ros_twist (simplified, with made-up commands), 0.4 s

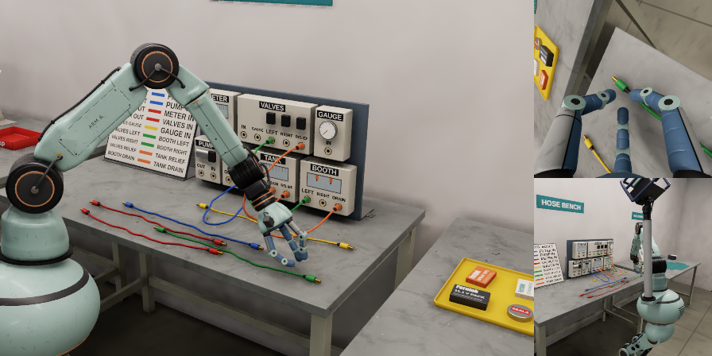R 352 -468 56, -2 -62 -78, 1 78 -62, 25, tips 0 -20 147, 17 10 146, -18 10 147. Base. Camera -787 -1091 748, 79 50 -35, 53 -85 1

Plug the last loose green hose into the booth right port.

twist: {linear: {x: -0.001, y: -0.002, z: -0.004}, angular: {x: 0.00, y: 0.00, z: -0.02}}
gripper: {position: 0.025}
thumb: {thumb_x: 0.000, thumb_y: 0.000, thumb_z: 0.000}
index: {index_x: 0.000, index_y: 0.000, index_z: 0.000}
middle: {middle_x: 0.000, middle_y: 0.000, middle_z: 0.000}
cmd_vel: {linear: {x: 0.000, y: 0.000}, angular: {z: 0.000}}
